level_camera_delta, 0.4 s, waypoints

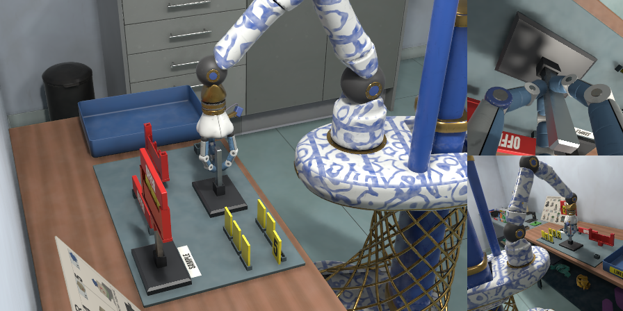R -46 930 1415, 3 100 -9, 34 -9 -93, 7, tips 0 -6 146, 12 6 147, -12 6 147. Base. Camera 1833, 0 54 84, 100 0 0

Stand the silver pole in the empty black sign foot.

R500506500500500500506t500496500i503502500m497501500 B500500500
